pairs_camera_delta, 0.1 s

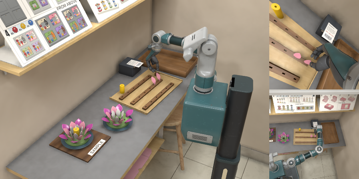R 134 -129 2050, 36 89 28, -75 10 66, 16, tips 14 32 125, 24 62 126, 6 62 126, -10 40 66, -21 39 60. Base. Camera 1125, 0 -83 -56

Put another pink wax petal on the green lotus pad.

position x=+2 y=+9 z=+2 thumb thumb_x=+0 thumb_y=+0 thumb_z=+0 index index_x=+0 index_y=+0 index_z=+0 middle middle_x=+0 middle_y=+0 middle_z=+0 ring ring_x=+0 ring_y=+0 ring_z=+0 little little_x=+0 little_y=+0 little_z=+0 | base forward=+0 left=+0 turn_left=+0.0
